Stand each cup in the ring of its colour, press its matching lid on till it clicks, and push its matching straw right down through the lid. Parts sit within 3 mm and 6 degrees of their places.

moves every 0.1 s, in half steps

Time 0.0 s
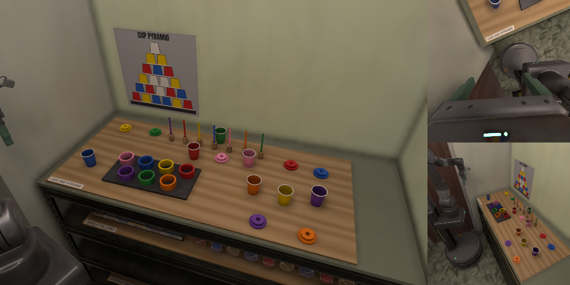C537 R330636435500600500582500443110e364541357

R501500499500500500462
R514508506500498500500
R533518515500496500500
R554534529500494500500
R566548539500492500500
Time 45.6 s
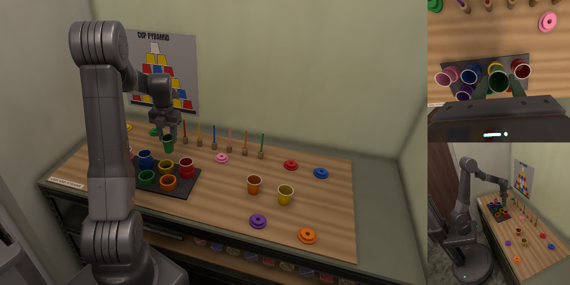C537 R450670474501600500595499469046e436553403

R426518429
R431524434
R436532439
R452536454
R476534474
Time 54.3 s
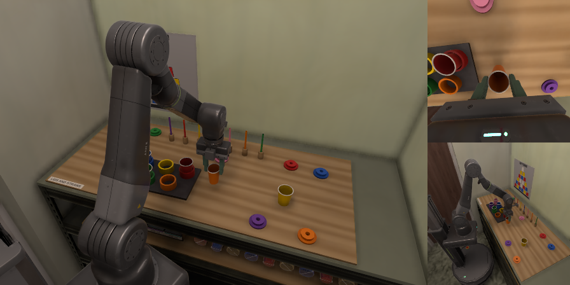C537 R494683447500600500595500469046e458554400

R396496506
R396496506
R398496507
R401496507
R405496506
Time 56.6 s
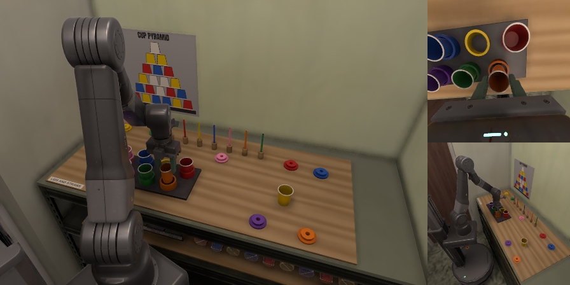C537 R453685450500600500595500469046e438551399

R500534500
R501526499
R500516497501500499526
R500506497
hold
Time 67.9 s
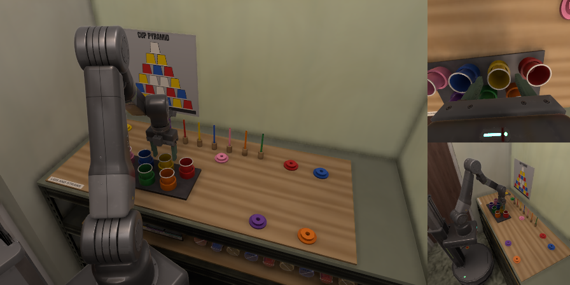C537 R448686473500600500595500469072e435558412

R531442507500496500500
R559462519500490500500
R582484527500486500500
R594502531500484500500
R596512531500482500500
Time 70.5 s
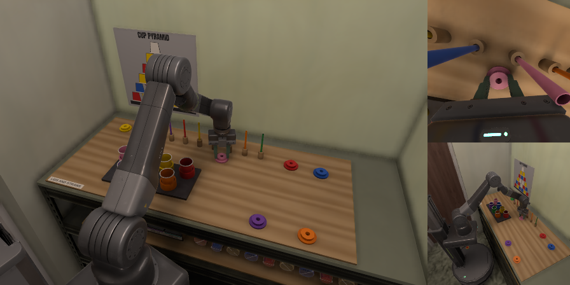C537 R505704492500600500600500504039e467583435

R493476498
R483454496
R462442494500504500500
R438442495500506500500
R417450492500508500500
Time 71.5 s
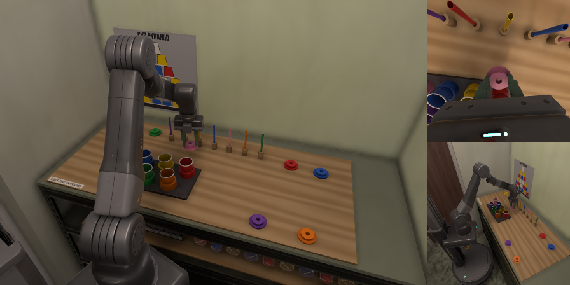C537 R469685490500600500600500492039e446566423

R397482492500512500500
R398482490501510501500
R398482490501510501500
R398484490500512500500
R398484490499512501500
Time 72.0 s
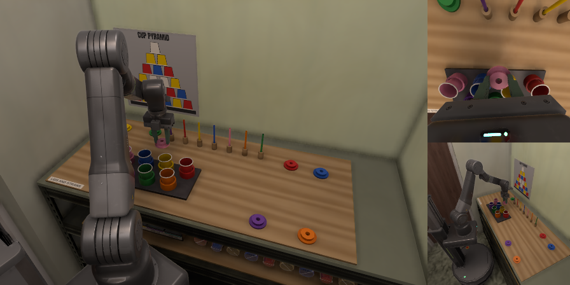C537 R444681489501600500598499482039e432562418

R400482492500510503500
R398482490501510501500
R398486490500510500500
R405496492500510500500
R417506492501508501500
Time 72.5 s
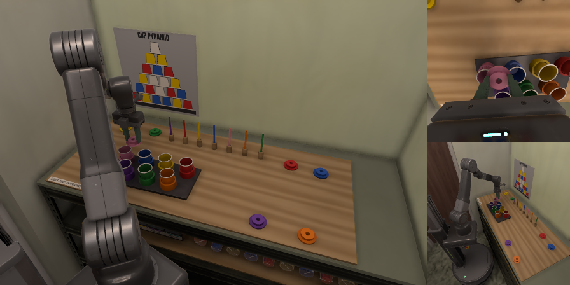C537 R413677486501600500596499471039e419561414

R444518495500504503500
R472524496
R490516498
hold
hold
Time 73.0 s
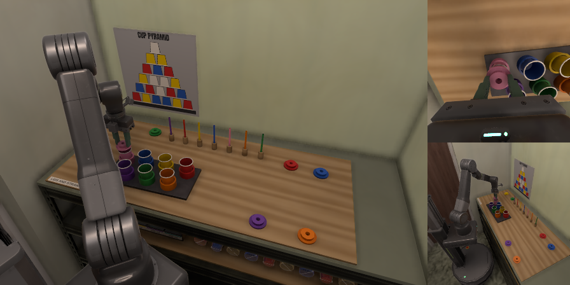C537 R405681486500600500595500469039e415563415

R503510497
R503520497
R501520499
R500514500501500499500
R501514499
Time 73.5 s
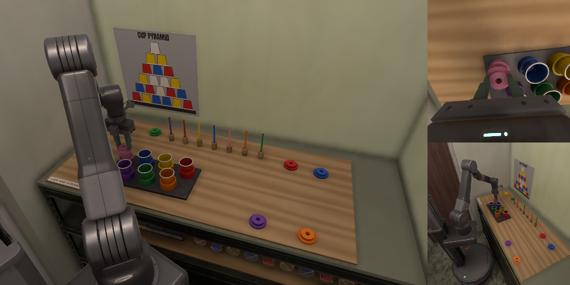C537 R405685486500600500595500469039e414565417

R500518497
R502522496
R503524497
R503524497
hold
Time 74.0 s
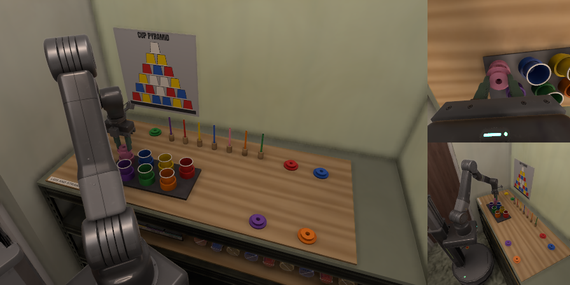C537 R405687486500600501595500469039e413566418

hold
R502508496
R502494496499500501521
R503492497
R501492499500500500500
hold
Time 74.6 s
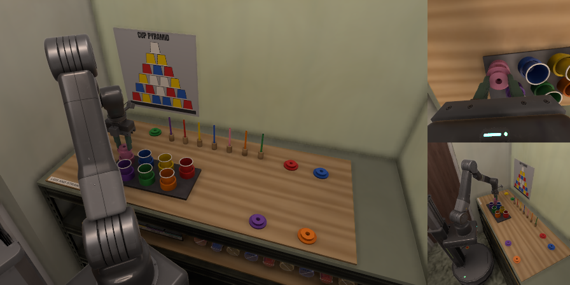C537 R405686486500600500595500469049e414565417

hold
hold
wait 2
R503478500
R505460509
R515476540
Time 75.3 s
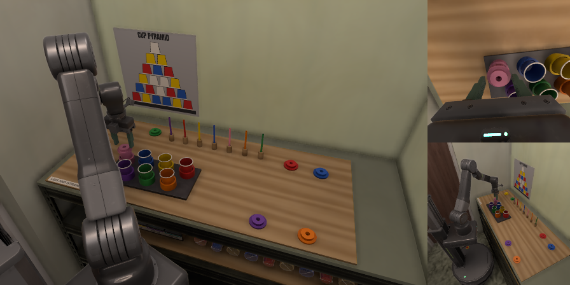C537 R405681487500600500595500469060e415564416

R525508572
R535528591
R536530595
R536530595
R536530595
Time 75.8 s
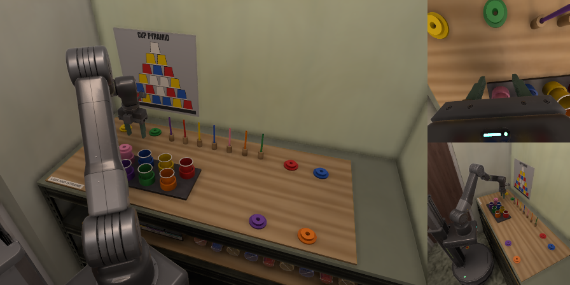C537 R413686508500600499595500469060e418578433

R536530595
R534528593
R533528589
R529526582
R523518560
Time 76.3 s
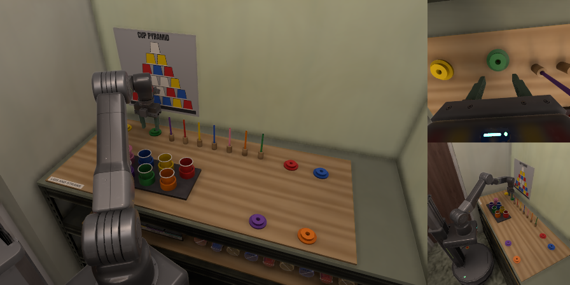C537 R423696537500600499595500469060e422603450

R514510539
R506502519
hold
hold
hold
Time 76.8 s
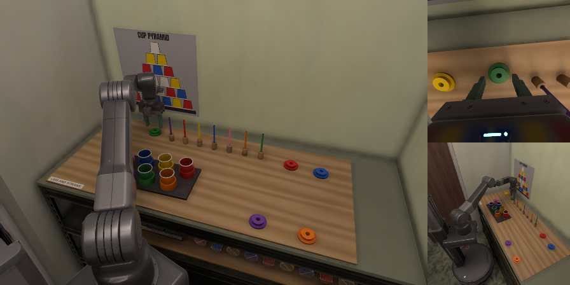C537 R425697542500600500595500469060e422610454

R500514497
R503530497
R503532497
R500522497
R500510497
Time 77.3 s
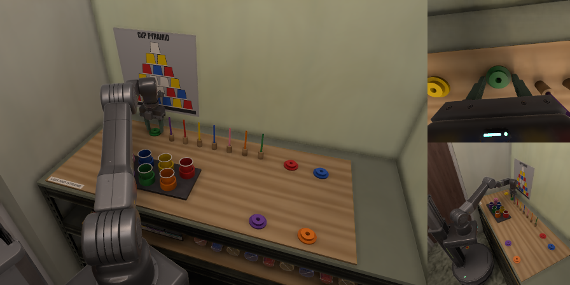C537 R425704542500600500595500469060e422613455

R500502497
hold
hold
R500496497500500500477
hold
R500498497
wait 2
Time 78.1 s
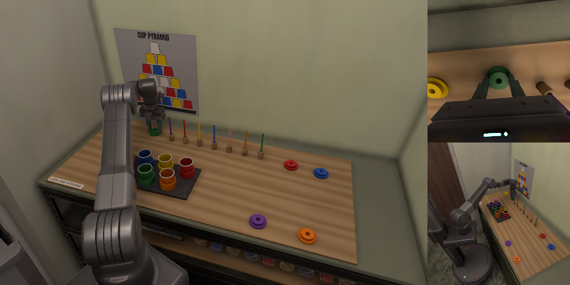C537 R425704542500600500595500469043e422613455

hold
R500494497
R502476493
R502454485500500500496
R503442462
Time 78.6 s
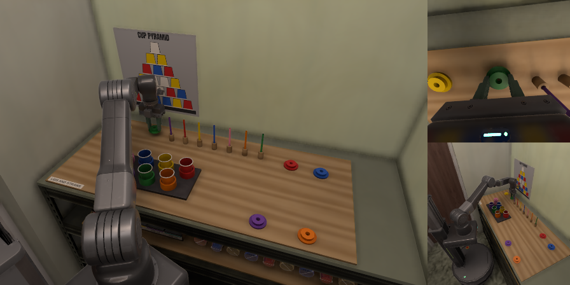C537 R425698540500600500595500469040e423609453

R504442439
R506450418
R507460407
R507468404
R507474401
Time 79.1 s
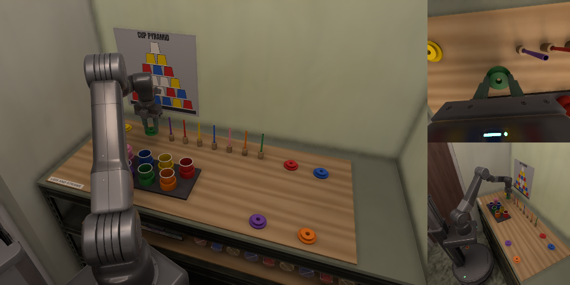C537 R427687517500600500595500469040e424583438

R507478398
R507480398
R508482400
R508484400
R507484398
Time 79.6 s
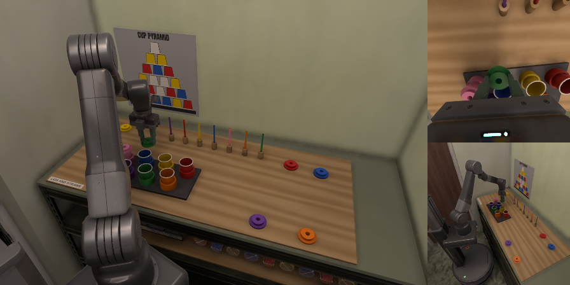C537 R429682489500600500595500469040e426565420

R507484398
R508484400
R508484400
R508488405
R506494415
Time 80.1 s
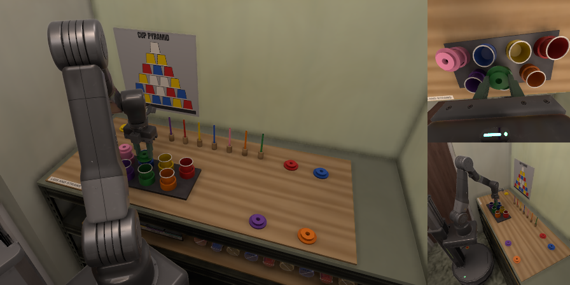C537 R431679463500600500595500469040e428553402

R504508442
R503516470
R502514487
R502504496
hold
hold
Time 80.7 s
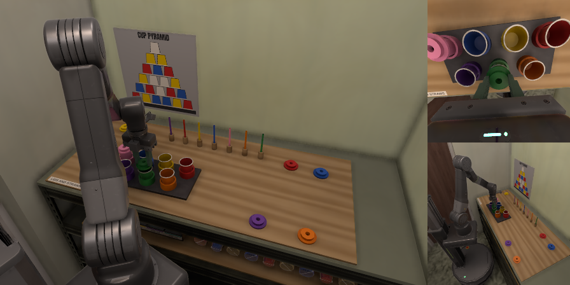C537 R431681457500600500595500469040e428551398

R501510499
R501522499
R501522499
R500516497
R500516497
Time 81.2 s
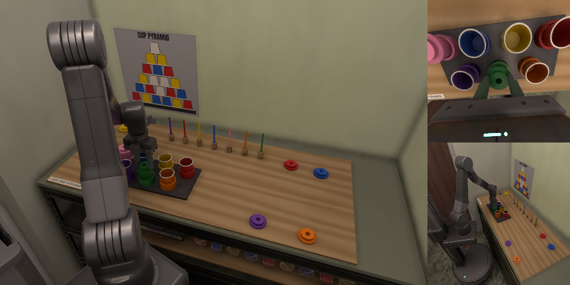C537 R431686457500600500595500469040e427553402

R501518499
R501524499
R500528497
R500530497
R500526497
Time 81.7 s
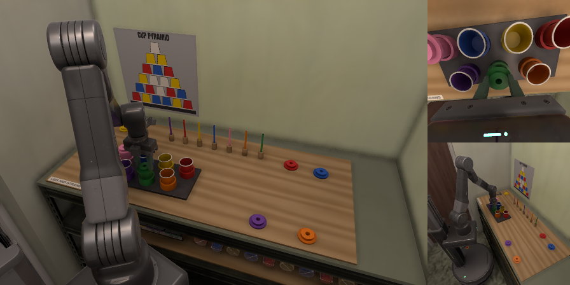C537 R431687457500600501595500469040e427553403

R500512497
R500496497499500501520
R500494497
R501494499
R501496499
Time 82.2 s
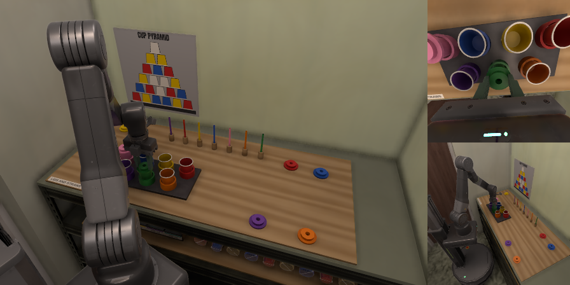C537 R431686457500600500595500469040e427553402

hold
hold
hold
hold
R500478500
R497456506
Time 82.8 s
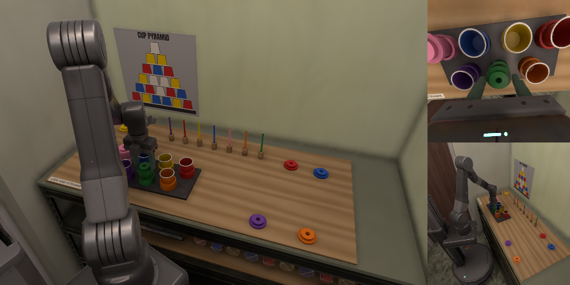C537 R431684457500600500595500469060e428552400

R486458529503498500500
R472474558504496499500
R463492581506494497500
R458502590506490497500
R458508593507488499500
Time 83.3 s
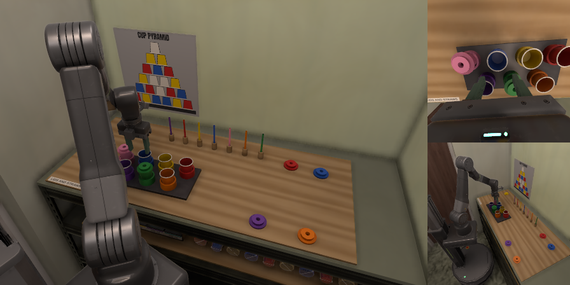C537 R423678474501600503597500474060e424555405

R457510594510490499500
R458510593510490499500
R458510593510488499500
R457510592510488499500
R457510592510490499500
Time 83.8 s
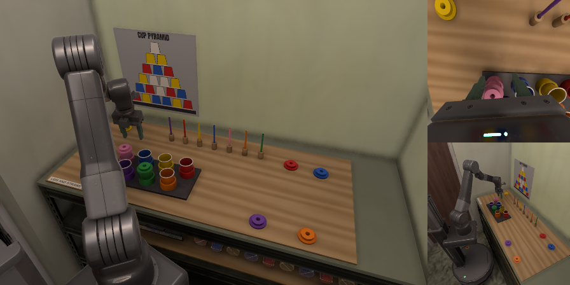C537 R412681498502599510599500483060e417567420

R457508592510490499500
R457508592508490500500
R455510593508488500500
R458512593510488499500
R457516592510490499500
